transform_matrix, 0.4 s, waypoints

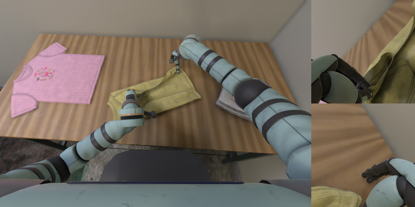R 629 -104 41, -9 -1 -100, 96 26 -9, 80, tips 13 -7 104, 18 86 105, 4 85 106. L 407 102 51, 26 10 -96, -93 -22 -28, 0, tips 13 -38 102, 15 -48 105, 3 -45 103. Base. Head 0 58. Camera 97 0 609, 47 0 -88, 0 -100 0
right matrix: -0.257 0.962 -0.086 0.629 0.966 0.257 -0.014 -0.104 0.008 -0.087 -0.996 0.041; gripper: 0.080; thumb: 0.013 -0.007 0.104; index: 0.018 0.086 0.105; middle: 0.004 0.085 0.106
left matrix: 0.238 -0.935 0.263 0.407 -0.970 -0.218 0.104 0.102 -0.040 -0.280 -0.959 0.051; gripper: 0.000; thumb: 0.013 -0.038 0.102; index: 0.015 -0.048 0.105; middle: 0.003 -0.045 0.103
base: 0.000 0.000 0.000
head: 0.000 1.011

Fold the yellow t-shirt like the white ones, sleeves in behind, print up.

right matrix: -0.257 0.963 -0.084 0.627 0.967 0.256 -0.015 -0.105 0.007 -0.085 -0.996 0.020; thumb: 0.013 -0.007 0.105; index: 0.018 0.085 0.105
left thumb: 0.016 -0.057 0.091; index: 0.017 -0.031 0.097; middle: 0.004 -0.039 0.100
